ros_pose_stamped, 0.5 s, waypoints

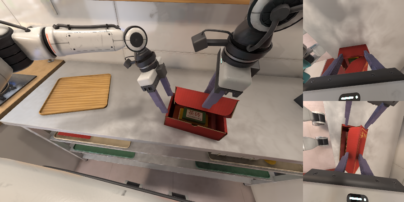R 424 -117 155, 20 -3 -98, 97 -12 20, 41. L 454 12 75, -6 -45 -89, 99 -13 0, 85. Base. Head 12 50. Camera 144 16 437, 63 13 -76, 20 -98 0
right_pose: {position: {x: 0.4240, y: -0.1169, z: 0.1554}, orientation: {x: 0.747, y: 0.658, z: 0.065, w: 0.075}}
right_gripper: {position: 0.0405}
left_pose: {position: {x: 0.4539, y: 0.0125, z: 0.0746}, orientation: {x: 0.731, y: 0.641, z: -0.175, w: 0.156}}
left_gripper: {position: 0.0853}
base: {forward: 0.0000, left: 0.0000, turn_left: 0.000}
head: {pan: 0.201, tilt: 0.873}

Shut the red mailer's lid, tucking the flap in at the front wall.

right_pose: {position: {x: 0.4055, y: -0.1147, z: 0.1165}, orientation: {x: 0.738, y: 0.650, z: 0.118, w: 0.136}}
right_gripper: {position: 0.0397}
left_pose: {position: {x: 0.4536, y: 0.0132, z: 0.0659}, orientation: {x: 0.732, y: 0.643, z: -0.171, w: 0.149}}
left_gripper: {position: 0.0856}
